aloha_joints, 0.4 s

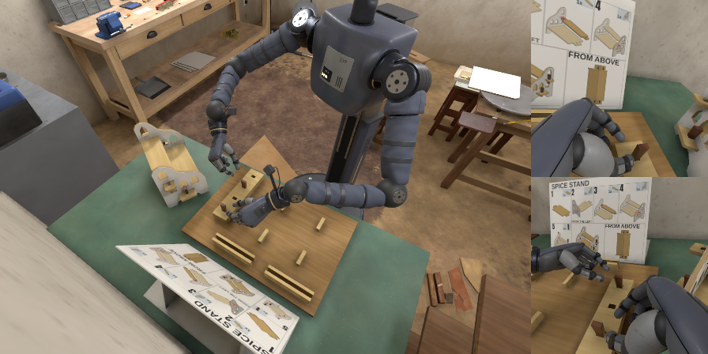R joints 50 36 -63 94 78 -42 33, 527 -5 929, -27 61 -74, 91 40 0, 9, tips 15 30 124, 15 64 125, 7 44 74, -10 40 66, -21 39 59. L joints 20 31 -31 99 25 -39 81, 607 122 906, 34 -75 -57, -91 -41 0, 10, tips 15 -29 125, 15 -64 126, 6 -44 74, -10 -40 66, -21 -38 59. Torso joints 725. Base. Camera 773 584 1653, -34 -53 -77, -83 55 -1
[0.354, 0.539, -0.544, 1.732, 0.434, -0.676, 1.409, 0.10, 0.015, -0.029, 0.125, 0.015, -0.064, 0.126, 0.006, -0.044, 0.074, -0.010, -0.040, 0.066, -0.021, -0.038, 0.059, 0.872, 0.626, -1.107, 1.647, 1.353, -0.732, 0.577, 0.09, 0.015, 0.030, 0.124, 0.015, 0.064, 0.125, 0.007, 0.044, 0.074, -0.010, 0.040, 0.066, -0.021, 0.039, 0.059, 0.725, 0.000, 0.000, 0.000]

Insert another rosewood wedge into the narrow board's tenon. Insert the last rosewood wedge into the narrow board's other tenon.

[0.353, 0.538, -0.544, 1.731, 0.432, -0.676, 1.409, 0.11, 0.015, -0.028, 0.125, 0.015, -0.064, 0.126, 0.007, -0.044, 0.074, -0.010, -0.040, 0.066, -0.021, -0.038, 0.059, 0.867, 0.602, -1.136, 1.616, 1.346, -0.698, 0.562, 0.09, 0.015, 0.030, 0.124, 0.015, 0.064, 0.125, 0.007, 0.044, 0.074, -0.010, 0.040, 0.065, -0.021, 0.039, 0.058, 0.725, 0.000, 0.000, 0.000]
